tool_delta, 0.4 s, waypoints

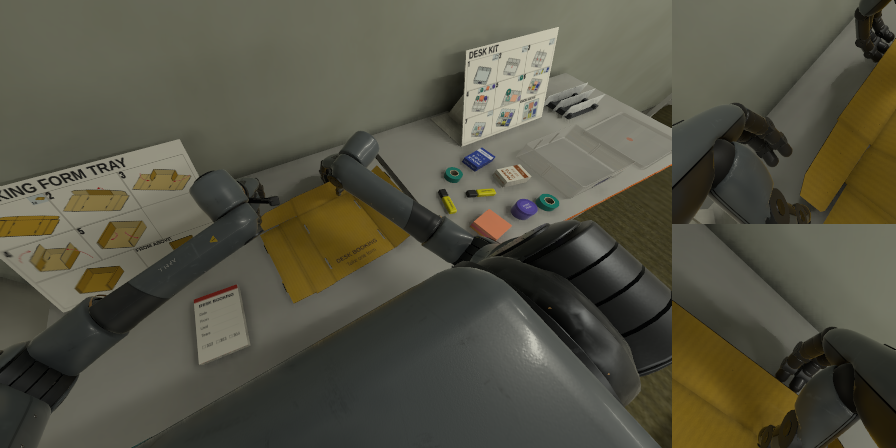R -9 582 510, 3 100 -4, -53 5 85, 48, tips 17 14 124, 26 79 125, 6 78 124, -15 79 121. L -207 524 375, -1 100 1, 16 1 -99, 52, tips 17 -13 123, 27 -81 125, 6 -81 125, -16 -82 121. Base. Head -28 58. Camera 618, 0 85 53, 100 0 0

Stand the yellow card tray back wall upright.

R500495499498500502487t499507500i500492500m500493500r500492500 L500500500500500500501t500500500i500500500m500501499r500500500 B500500500
